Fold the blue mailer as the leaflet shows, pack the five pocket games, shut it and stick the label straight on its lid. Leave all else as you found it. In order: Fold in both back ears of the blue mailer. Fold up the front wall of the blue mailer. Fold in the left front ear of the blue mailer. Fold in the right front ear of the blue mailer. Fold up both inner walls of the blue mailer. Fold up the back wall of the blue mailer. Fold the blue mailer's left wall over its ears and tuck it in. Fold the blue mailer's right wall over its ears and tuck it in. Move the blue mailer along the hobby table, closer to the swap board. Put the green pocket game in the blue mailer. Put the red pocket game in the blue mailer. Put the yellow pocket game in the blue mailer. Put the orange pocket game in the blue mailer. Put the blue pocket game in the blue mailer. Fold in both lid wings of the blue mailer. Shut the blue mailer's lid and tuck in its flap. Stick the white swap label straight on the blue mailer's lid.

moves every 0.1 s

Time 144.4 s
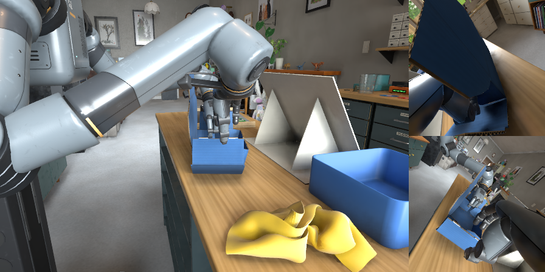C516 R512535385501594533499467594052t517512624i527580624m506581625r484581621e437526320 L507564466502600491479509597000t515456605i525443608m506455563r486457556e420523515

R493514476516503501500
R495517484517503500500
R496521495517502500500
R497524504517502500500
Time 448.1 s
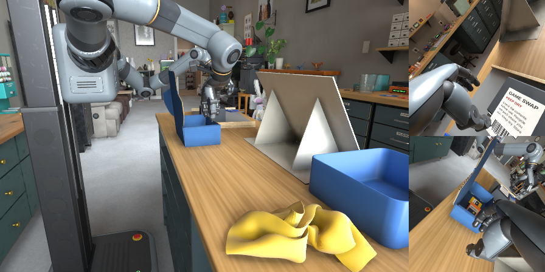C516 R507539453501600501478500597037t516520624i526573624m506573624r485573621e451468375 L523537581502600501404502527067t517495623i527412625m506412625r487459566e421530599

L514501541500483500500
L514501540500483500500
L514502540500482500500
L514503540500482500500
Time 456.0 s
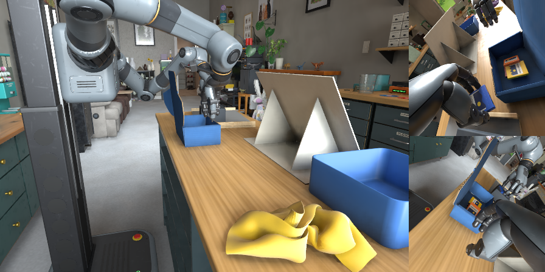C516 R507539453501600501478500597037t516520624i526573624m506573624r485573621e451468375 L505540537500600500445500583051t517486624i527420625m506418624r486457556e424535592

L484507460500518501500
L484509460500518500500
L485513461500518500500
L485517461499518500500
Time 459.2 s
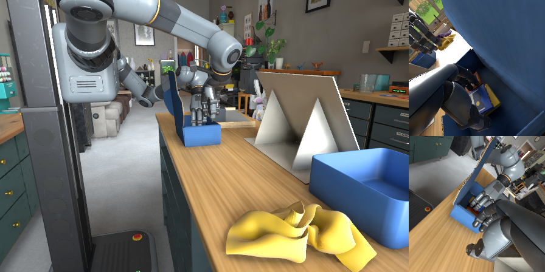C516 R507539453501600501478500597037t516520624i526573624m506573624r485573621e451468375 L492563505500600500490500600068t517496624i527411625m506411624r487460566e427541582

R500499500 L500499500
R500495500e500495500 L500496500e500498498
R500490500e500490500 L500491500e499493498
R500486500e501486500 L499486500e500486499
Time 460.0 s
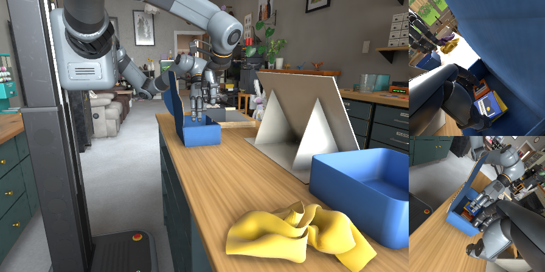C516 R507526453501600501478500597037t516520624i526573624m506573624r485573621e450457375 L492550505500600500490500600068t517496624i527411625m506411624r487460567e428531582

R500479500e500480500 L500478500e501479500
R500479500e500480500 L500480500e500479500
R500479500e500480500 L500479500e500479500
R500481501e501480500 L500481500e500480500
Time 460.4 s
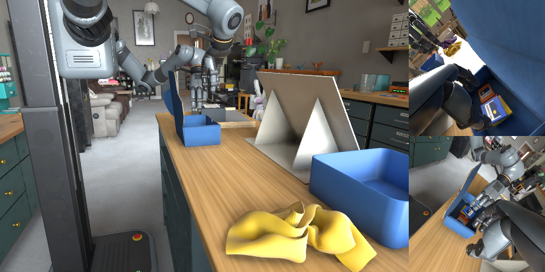C516 R507517452501600501478500597037t516520624i526573624m506573624r485573621e450448375 L492541505500600500490500600068t517496624i527411625m506411624r487460567e428522582

R500480500e501480500 L500480500e500480500
R500480500e500480500 L500481501e500480500
R499480500e500480500 L500479500e500480500
R500480500e500480500 L500480500e500480499
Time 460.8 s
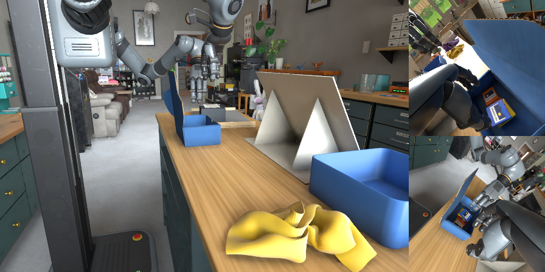C516 R507508453501600501478500597037t516520624i526573624m506573624r485573621e450439375 L493532505500600500490500600068t517496624i527411625m506411624r487460567e428513582

R500479500e501479500 L500479500e500479499
R500479500e501479500 L500479500e500479500
R500480500e501479500 L500480500e500479500
R500478500e500479500 L499479500e500479500
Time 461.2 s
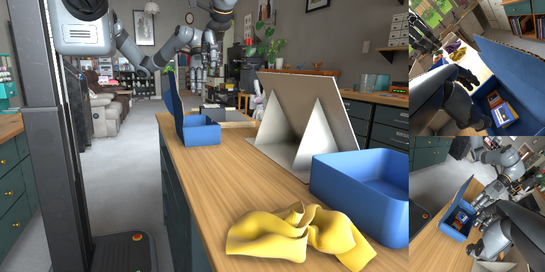C516 R507499452501600501478500597037t516520624i526573624m506573624r485573621e450430375 L493523505500600500490500600068t517496624i527411625m506411624r487460567e428504582

R500478500e500479500 L499478500e500479500
R499480500e500479500 L500479500e500479500
R499480500e501479500 L500479500e501479500
R500479500e500480500 L500480500e501479500
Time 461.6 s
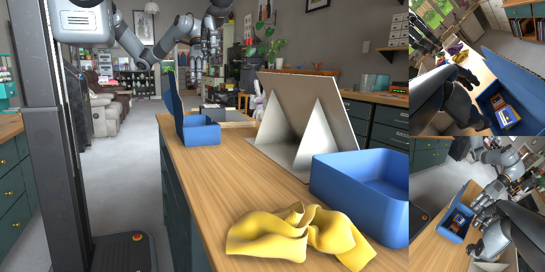C516 R507490452501600501478500597037t516520624i526573624m506573624r485573621e450420375 L492514505500600500490500600068t517496624i527411625m506411624r487460567e428495582

R500480500e501480500 L500481500e500480500
R500480500e501480500 L500480500e500480500
R500479501e501480500 L500479500e500480500
R500482500e501481500 L500482501e499480500
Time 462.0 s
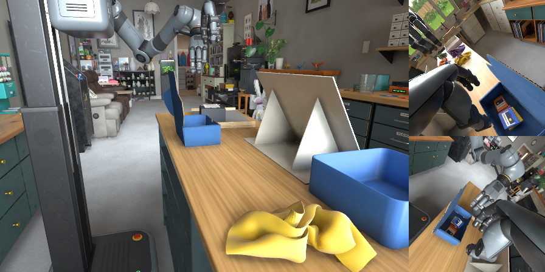C516 R507481453501600501478500597037t516520624i526573624m506573624r485573621e450411375 L493505505500600500490500600068t517496624i527411625m506411624r487460567e428486582

R500486500e502481500 L500486500e498481499
R500491500e501487500 L500491500e499487499
hold
hold
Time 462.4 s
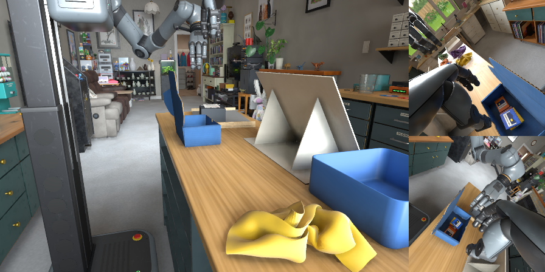C516 R507478453501600501478500597037t516520624i526573624m506573624r485573621e451406375 L493502505500600500490500600068t517496624i527411625m506411624r487460567e427480582

R500499500
hold
hold
L499499500
hold
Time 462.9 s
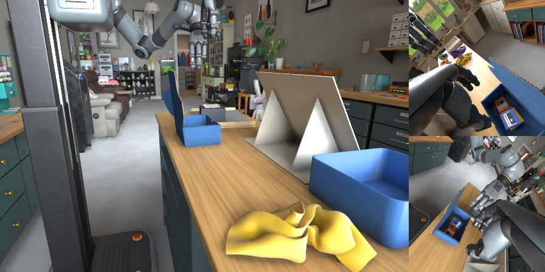C516 R507478453501600501478500597037t516520624i526573624m506573624r485573621e451406375 L492502505500600500490500600068t517496624i527411625m506411624r487460567e427480582

Re500504499
hold
Re500509498
hold
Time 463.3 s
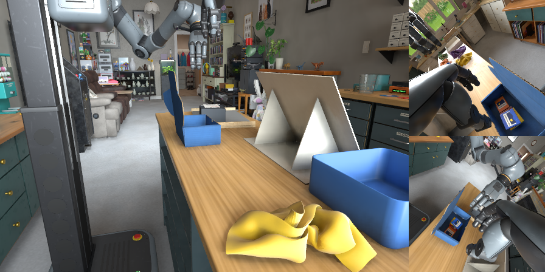C516 R507478453501600501478500597037t516520624i526573624m506573624r485573621e451408374 L492502505500600500490500600068t517496624i527411625m506411624r487460567e427480582

Re499511497
Re498514496
Re498516496
Re499521496
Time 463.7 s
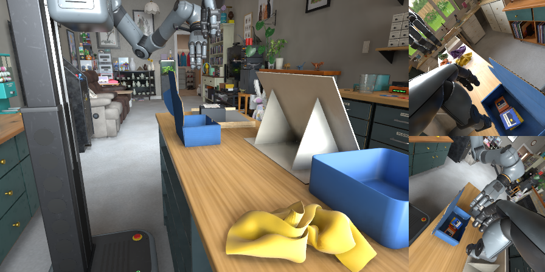C516 R507478453501600501477500597037t516520624i526573624m506573624r485573621e450414373 L492502505500600500490500600068t517496624i527411625m506411624r487460567e427480582

Re498527495
Re498532496
Re498538497
Re500543501
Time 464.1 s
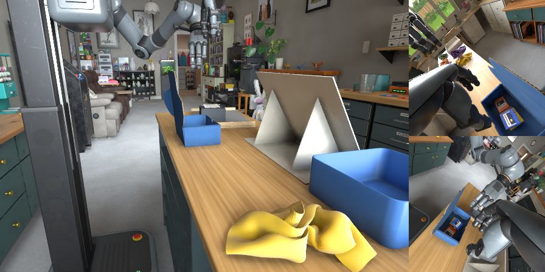C516 R507478453501600501478499597037t516520624i526573624m506573624r485573621e449428371 L492502505500600500490500600068t517496624i527411625m506411624r487460567e427480582

Re499547504
Re500547508
Re501546512
Re501546516
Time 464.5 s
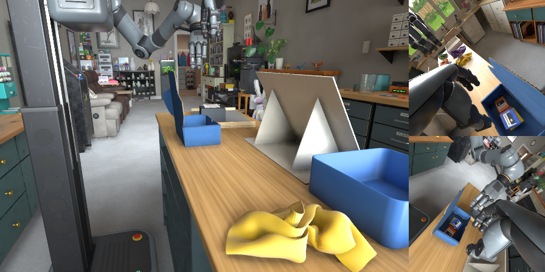C516 R507478453501600501478499597037t516520624i526573624m506573624r485573621e449448374 L492502505500600500490500600068t517496624i527411625m506411624r487460567e427480582

R500499500e502544520
Re502539521
hold
Re501506505
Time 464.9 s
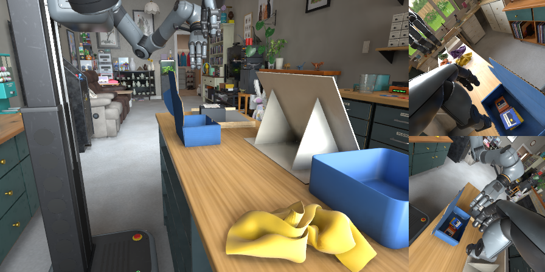C516 R507478452501600501478500597037t516520624i526573624m506573624r485573621e449464382 L492502505500600500490500600068t517496624i527411625m506411624r487460567e427480582

hold
hold
hold
Le503495505
Le508482518
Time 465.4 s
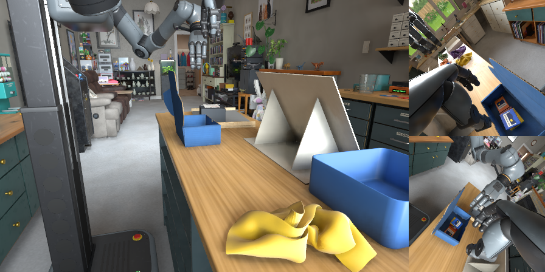C516 R507478452501600500478500597037t516520624i526573624m506573624r485573621e450464382 L492502505499600500490500600068t517496624i527411625m506411624r487460567e428479582

Le512470527
L501499501e513464528
Le513461525
Le513460521
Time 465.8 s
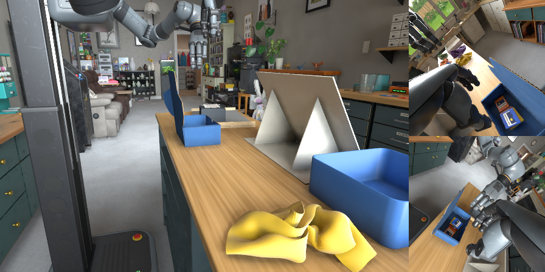C516 R507478453501600500478500597037t516520624i526573624m506573624r485573621e450464382 L493502505500600500491500600068t517495624i527411625m506411624r487460567e433464594

Le513459517
L500499500e512460513
Le512460509
Le511460507
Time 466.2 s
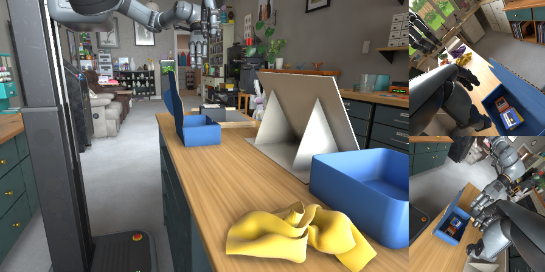C516 R507478452501600500478500597037t516520624i526573624m506573624r485573621e450464382 L492502505500600500491500600068t517495624i527411625m506411624r487460567e439447600

Le511459504
L501499500e511461500
Le510461498
L500499500e510462495
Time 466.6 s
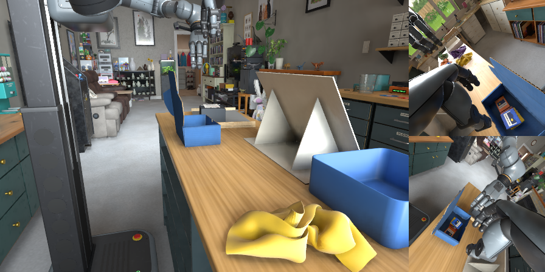C516 R507478453501600500478500597037t516520624i526573624m506573624r485573621e450464382 L492502505499600500491500600068t517495624i527411625m506411624r487460567e444429600

Le509463492
R499507500501502500500t500495500i500505500m500505500r500505500 L498504508498497499500t500495500i500504500m500505500e500472499
R498523499503505501500t500490500i501510500m500510500r499511500 L493516524495490498500e482491515
R497535498505507501500 L489523535493486498500e469503526
